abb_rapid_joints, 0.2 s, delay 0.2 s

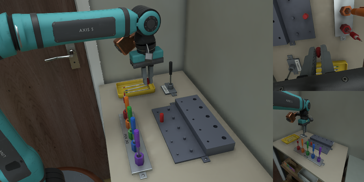R joints -14 -12 108 0 84 -82, 517 114 171, 0 0 -100, -100 -10 0, 11. Camera 363 -569 597, 13 82 -56, 97 -21 -8
MoveAbsJ [-14.0,-12.3,108.5,0.1,83.6,-81.5], vmax, fine, tool0;
g_MoveTo 10.7;

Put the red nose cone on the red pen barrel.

MoveAbsJ [-17.2,-20.6,114.4,0.0,86.0,-93.7], vmax, fine, tool0;
g_MoveTo 8.6;
